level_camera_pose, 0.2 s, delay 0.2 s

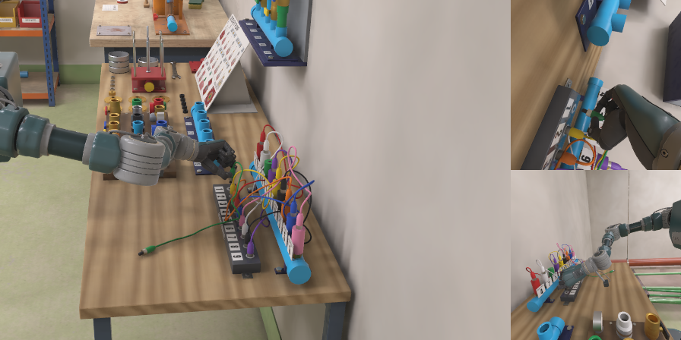R -13 841 1671, 82 50 -27, 31 -1 95, 1, tips 18 36 107, 18 58 109, 7 45 63, -11 43 56, -22 42 50. Base. Camera 915, 2 44 90, 100 -5 0
R497710668582550473531499595001t500500500i500500500m500500500r500500500l500500500 B500500500

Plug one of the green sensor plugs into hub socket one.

R497712668582550473531499595000t501514492i503484490m500501498r500501498l500501499
